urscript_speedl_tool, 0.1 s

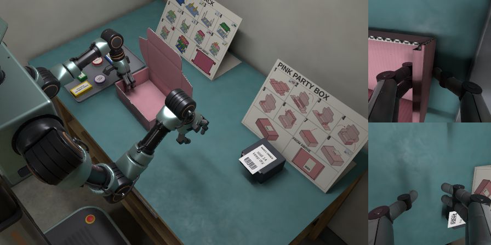R 36 1064 782, 19 96 22, 74 -29 60, 40, tips 0 -29 145, 12 28 146, -12 28 146. L -245 1205 1151, 16 98 -14, -62 21 75, 11, tips 0 12 143, 12 -15 145, -12 -16 146. Base. Camera 1231, 0 79 62, 100 0 0

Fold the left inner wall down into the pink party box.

speedl(in_tool([0.000, 0.000, 0.000, 0.00, 0.00, 0.00]), a=5) # right
rq_move(173) # right
set_thumb([0.000, 0.000, 0.000]) # right
set_index([0.000, 0.000, 0.000]) # right
set_middle([0.000, 0.000, 0.000]) # right
speedl(in_tool([0.000, 0.000, 0.000, 0.00, 0.00, 0.00]), a=5) # left
rq_move(201) # left
set_thumb([0.000, 0.012, 0.010]) # left
set_index([0.000, 0.000, 0.000]) # left
set_middle([0.000, 0.009, 0.000]) # left
set_base([0.000, 0.000, 0.00])
